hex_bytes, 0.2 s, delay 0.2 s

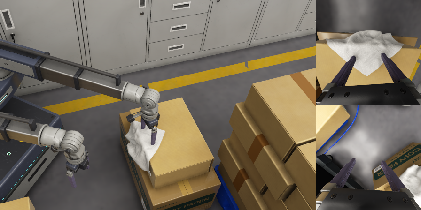R -227 1210 627, 0 100 0, 42 0 91, 80. L 33 1210 832, 0 100 0, -48 0 88, 80. Camera 1608, 5 77 64, 100 -6 0

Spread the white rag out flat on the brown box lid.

80080080080080080000067F7D48017F67F7822000
